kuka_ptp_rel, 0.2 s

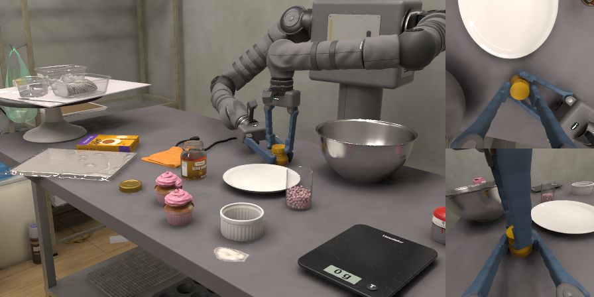R joints 26 45 -53 109 -90 32 -63, 485 -20 21, 29 90 -31, 95 -31 1, 47. L joints 86 14 -95 95 -126 102 49, 485 -22 56, 0 0 -100, 0 -100 0, 42. Camera 1610 691 463, -74 -61 -30, -63 77 0

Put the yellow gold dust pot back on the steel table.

R: PTP_REL {A1 0.00, A2 0.01, A3 -0.01, A4 0.03, A5 -0.05, A6 -0.02, A7 0.05}
R: GRIP(25.8)
L: PTP_REL {A1 1.83, A2 -0.33, A3 -2.13, A4 -0.22, A5 2.88, A6 -2.24, A7 -21.66}
L: GRIP(25.6)
